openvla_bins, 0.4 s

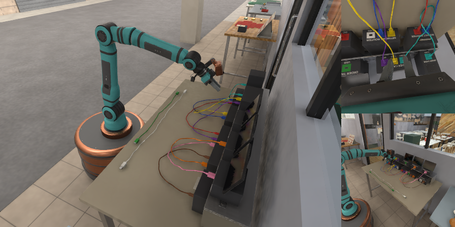R 278 -151 1185, 72 63 29, 19 -58 79, 27. Camera 783, 1 -80 -60

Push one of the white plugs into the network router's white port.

89 114 172 130 81 93 62
